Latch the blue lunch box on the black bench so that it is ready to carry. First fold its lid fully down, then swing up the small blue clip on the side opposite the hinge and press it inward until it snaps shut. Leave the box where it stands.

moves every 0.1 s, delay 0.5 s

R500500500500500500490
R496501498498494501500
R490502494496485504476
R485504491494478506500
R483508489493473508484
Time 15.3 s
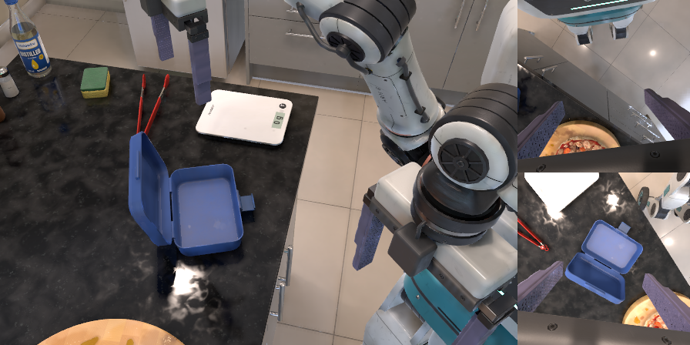C548 R470625413500600500554500416128e531572372 L543628312500600500554500416128e598575263

R481513489493470510500
R480518488493470511486e501497512
R480523488494471512500e496501506
R480528488495471514495e494502505
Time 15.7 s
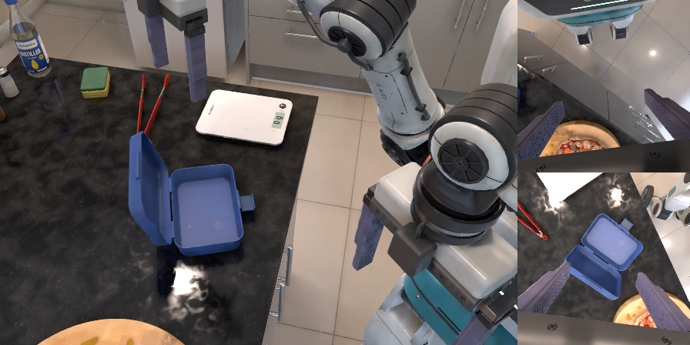C548 R467626411497600496566499425104e532571374 L543628312500600500554500416128e598575263

R480533488496471515500e493503505
R480537489497471516500e491503509
R483536490498474515500e489505508
R486532492498480513500e488506506
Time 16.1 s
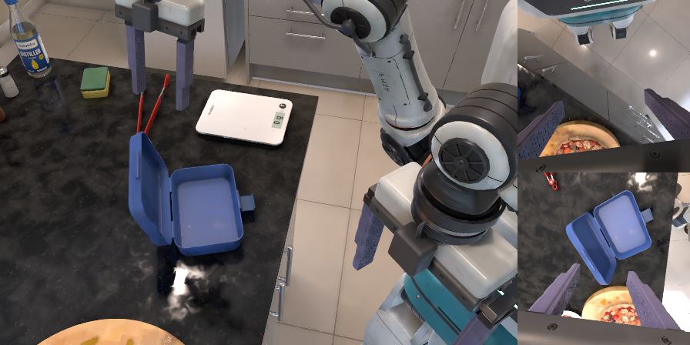C548 R459632406488597481592504461075e532570380 L543628312500600500554500416128e598575263

R491521495499487509500e491504504
R497509498e497501502
hold
hold
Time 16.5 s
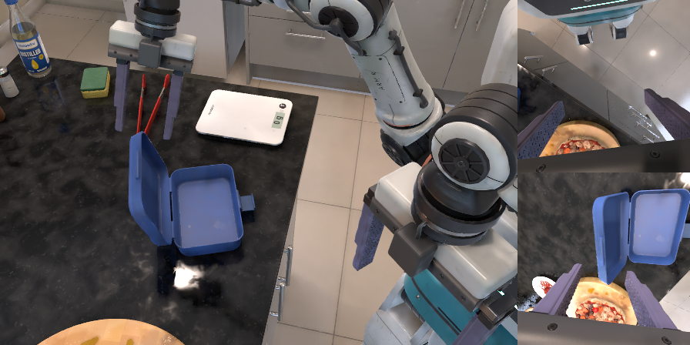C548 R450647400478592467597524502070e529571383 L543628312500600500554500416128e598575263

hold
hold
R496519499
R494539498
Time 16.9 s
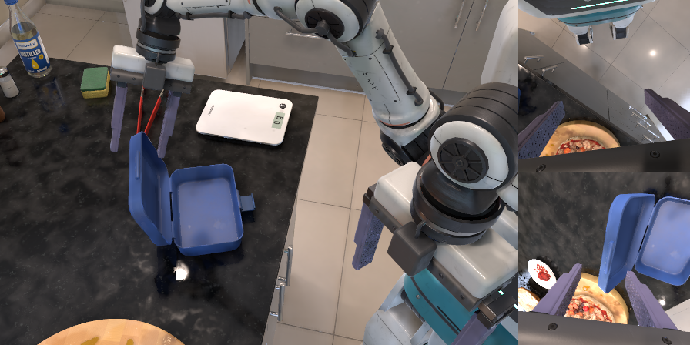C548 R447655398474589462592534517070e525573385 L543628312500600500554500416128e598574263

R495545499
R500537500
R514520502500500502500e503497507
R527504504500499503500e518487505
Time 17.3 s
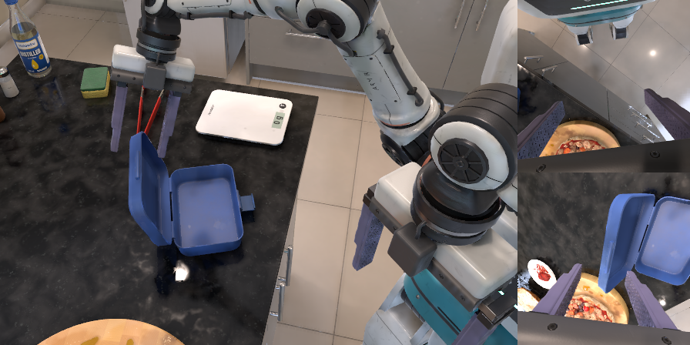C548 R447655398474589462592535517070e525573385 L543628312500600500554500416128e598575263

R535495505499499504500e523485495
R539495506499500504500e521489486
R538498507499500505500e517493483
R536501506499500506517e512496485
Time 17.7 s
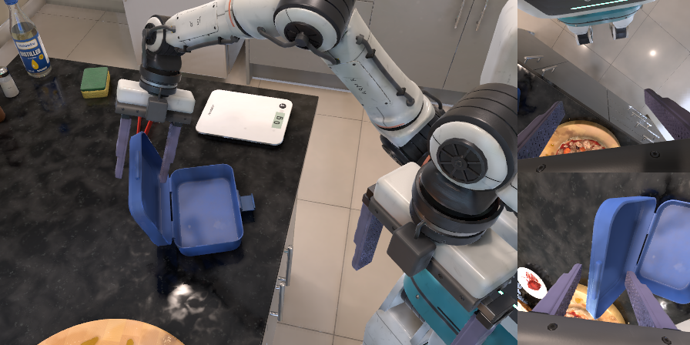C548 R446673398474589462592534517070e518577386 L543628312500600500554500416128e598575263

R527507504499500508500e505498494
R517511503499500511535e499499503
R514515503499500509500e493503506
R514517502499499506540e488506506
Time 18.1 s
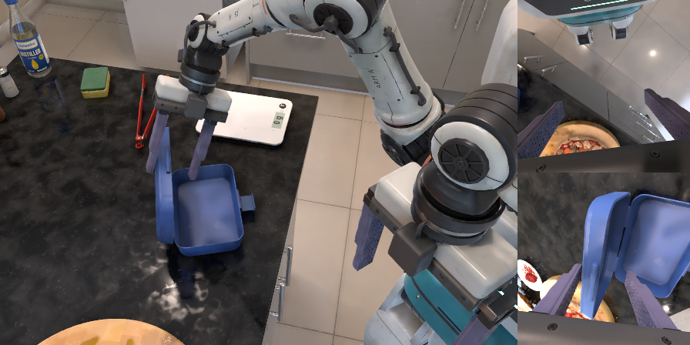C548 R461671401467586461590541516070e527571385 L543628312500600500554500416128e598575263

R511519502e487507508
R509520502
R511519502
R516517503
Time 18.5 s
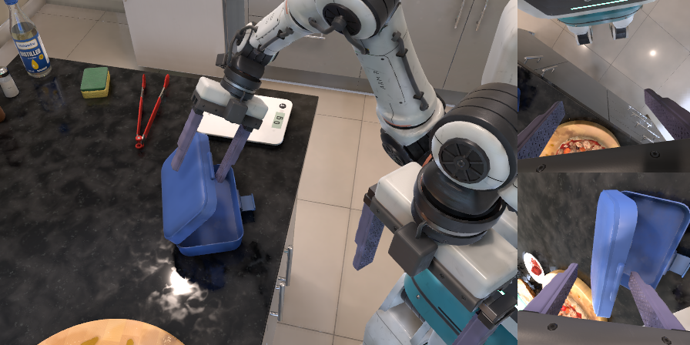C548 R472674403455580459583554515093e530570382 L543628312500600500554500416128e598574263

R522511504500500500500
R526507504
R524509503
R518515503
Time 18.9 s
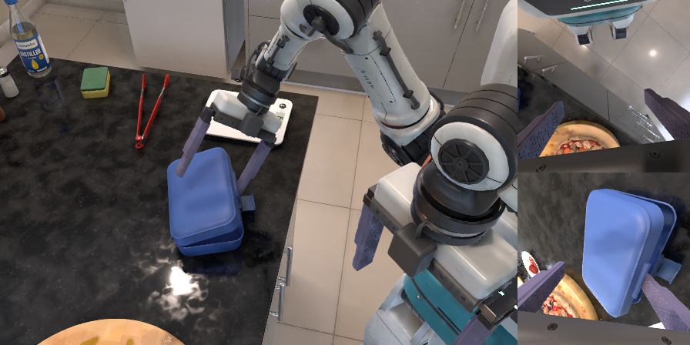C548 R477683404453577458581557515122e525572386 L543628312500600500554500416128e598575263

R507519502
R498520500
R496512499
R499504500
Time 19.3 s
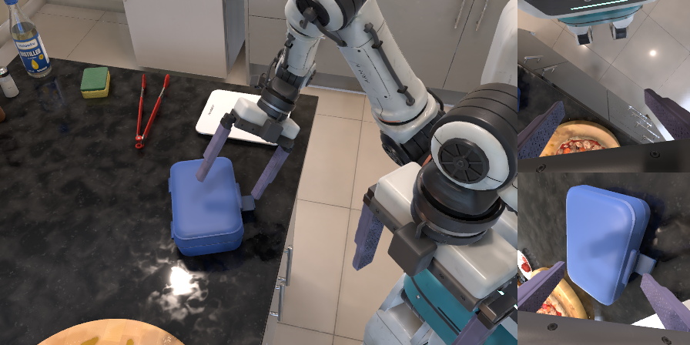C548 R487688405452577458580558515122e524573391 L543628312500600500554500416128e598575263

hold
hold
R496505499500500499495
R492509498
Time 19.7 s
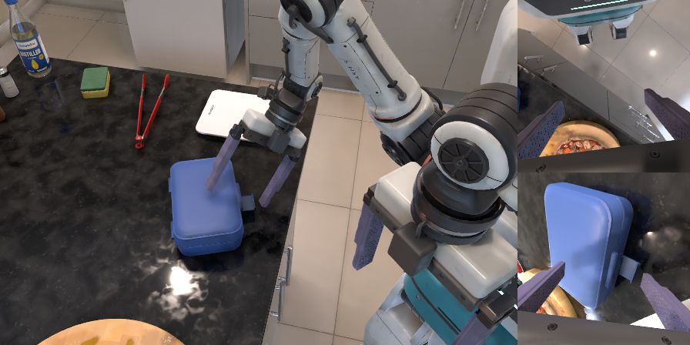C548 R489695406453577458581557515122e519576399 L543628312500600500554500416128e598575263

R493509498
R496507499
R499506500500501499495
R499507500
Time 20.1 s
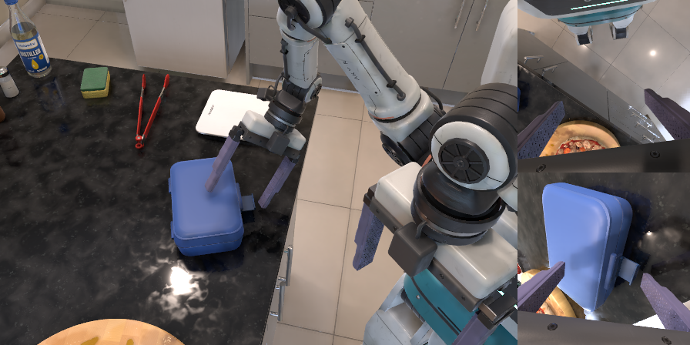C548 R489696406453578458581557515122e518577399 L543628312500600500554500416128e598575263

R501506500501500495495
R503504501502500492500e501498487
R504503501502500488500e502497478
R503502501503500486500e501498472
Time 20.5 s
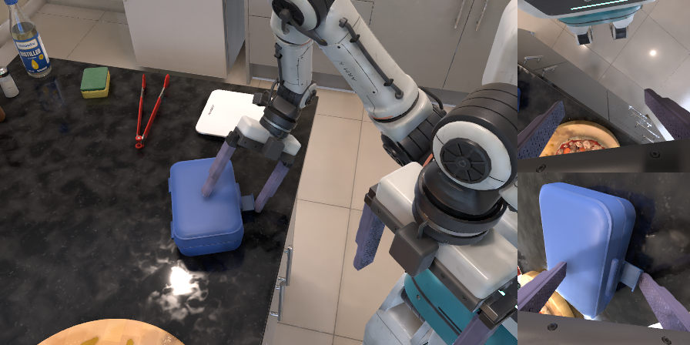C548 R486698405452577458580558515116e516579401 L543628312500600500554500416128e598575263

R502502500503500487505
R501503500502500489505
R501504500501500493505
R501506500501500495505
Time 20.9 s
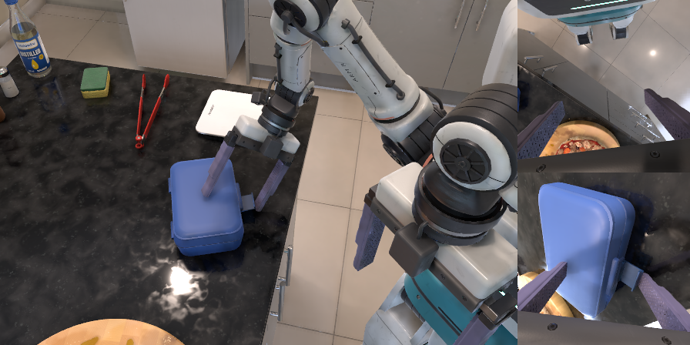C548 R487698405456579458583554515115e517578399 L543628312500600500554500416128e598575263

R502507500501500496505
hold
hold
R502506500501500492490
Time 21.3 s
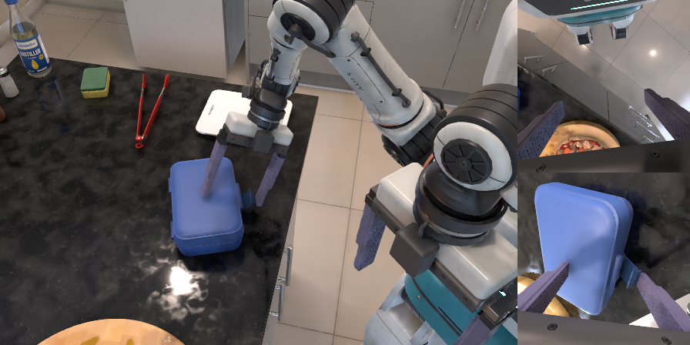C548 R487696405466585460589543516108e518577390 L543628312500600500554500416128e598575263

R500505500501500490474
R501507500502500490500
R504511501502500492482
R504510500
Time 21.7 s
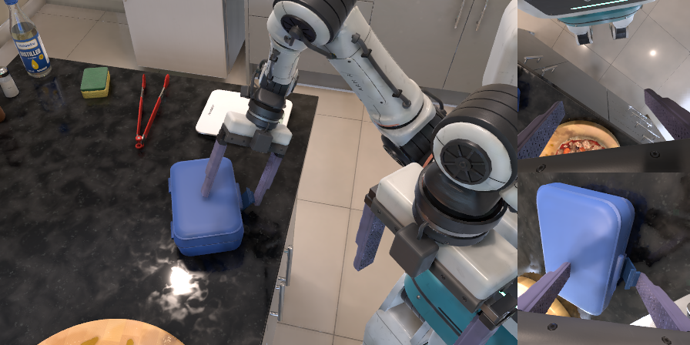C548 R486696405465585461588544516104e518577389 L543628312500600500554500416128e598575263

R504509500
R504509500501500493500
hold
hold
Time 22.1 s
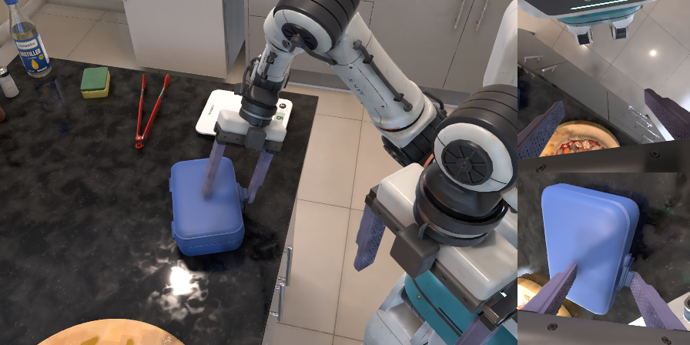C548 R485694405469587461590540517084e518577386 L543628312500600500554500416128e598575263

hold
hold
hold
R506508501501500493512
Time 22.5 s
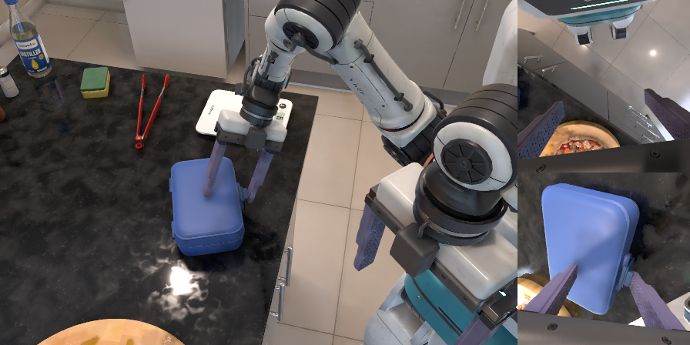C548 R485694405468587461590540517083e518577386 L543628312500600500554500416128e598575263

R508507501
R511504502
R512498502501500493515
R511484502
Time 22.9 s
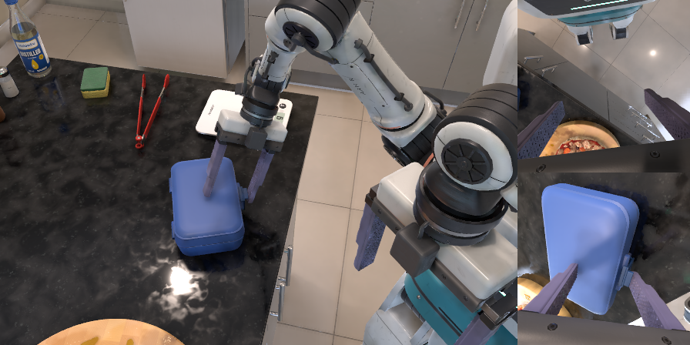C548 R485694405468587461590540517082e518577386 L543628312500600500554500416128e598575263

R511471501500500497512
R510468501500500498500
R508471501500500499512
R507473501
